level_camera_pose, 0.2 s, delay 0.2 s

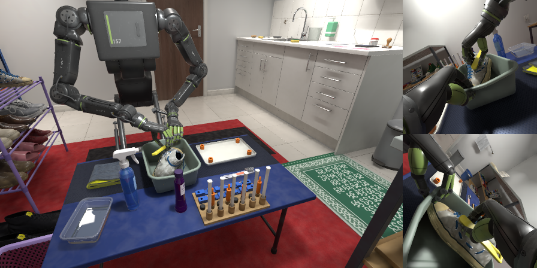R -170 497 822, 30 93 -23, 95 -26 17, 15, tips 21 34 123, 18 65 125, 5 62 124, -12 57 120, -27 59 109. L -164 535 937, -6 82 -57, -37 51 78, 0, tips 15 -40 124, 20 -54 125, 4 -57 126, -12 -60 121, -27 -73 109. Base. Camera 631, 0 47 88, 100 0 0
R458624456530593477595474517015t500500500i500500500m500500500r500500500l500500500 L459634484494582443463551578000t500500500i500500500m500500500r500500500l500500500 B500500500

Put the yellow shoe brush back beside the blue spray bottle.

R457623454529593477595474517000t500540478i502475490m500490496r501495498 L459634484494582443462551577000t505480492i500514493m501508497r501504499l499502500
